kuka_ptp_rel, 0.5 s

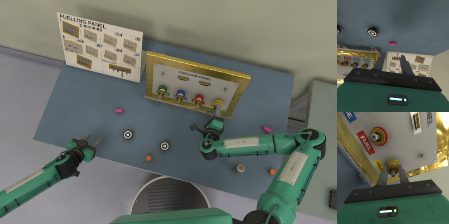R joints 63 46 -109 124 -17 -100 -144, 542 -248 182, 90 -33 -30, 21 -29 93, 30. L joints 61 83 -101 131 17 -28 57, 456 314 160, 62 -35 -71, 50 87 1, 44. Torso joints 808. Base. Camera 239 -5 1324, 26 -2 -97, -8 -100 0

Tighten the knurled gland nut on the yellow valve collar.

R: PTP_REL {A1 -11.66, A2 1.84, A3 13.56, A4 -0.02, A5 -5.09, A6 3.13, A7 42.20}
R: GRIP(0.5)
L: PTP_REL {A1 0.11, A2 -0.01, A3 0.00, A4 -0.04, A5 0.28, A6 0.01, A7 -0.20}
